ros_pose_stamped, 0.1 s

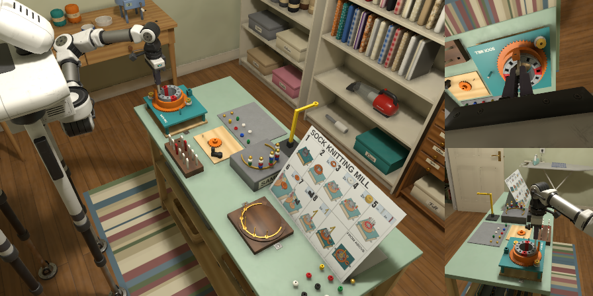R 611 133 197, 0 0 -100, 0 100 0, 5. Base. Camera 179 -1167 1083, 36 62 -69, 86 -50 0
pose: {position: {x: 0.6110, y: 0.1332, z: 0.1969}, orientation: {x: 0.000, y: 1.000, z: 0.000, w: 0.001}}
gripper: {position: 0.0054}
base: {forward: 0.0000, left: 0.0000, turn_left: 0.000}

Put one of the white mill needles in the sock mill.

pose: {position: {x: 0.6113, y: 0.1331, z: 0.1948}, orientation: {x: -0.001, y: 1.000, z: 0.000, w: 0.000}}
gripper: {position: 0.0000}
